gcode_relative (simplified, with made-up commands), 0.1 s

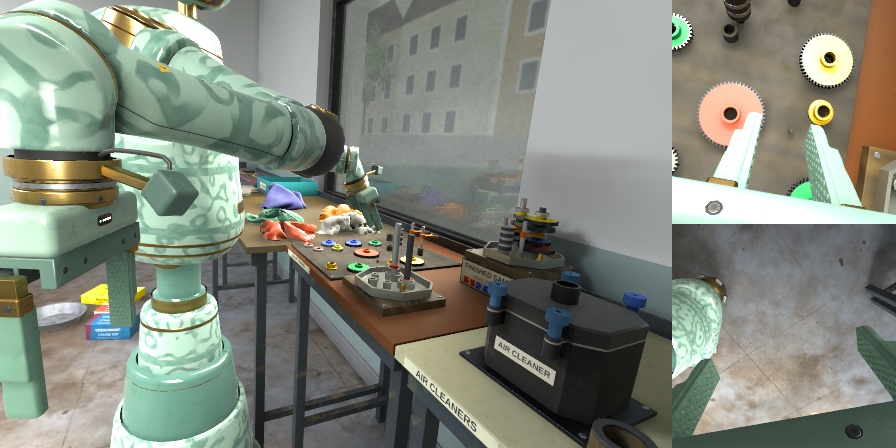R 141 -580 165, 0 0 -100, 0 -100 0, 110. L 493 193 112, 46 19 -87, 38 -93 0, 35. Base. Camera 322 -858 338, 5 98 -21, 100 -4 6

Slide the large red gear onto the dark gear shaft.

T2 G91 G1 X-1.8 Y14.5 Z-14.4
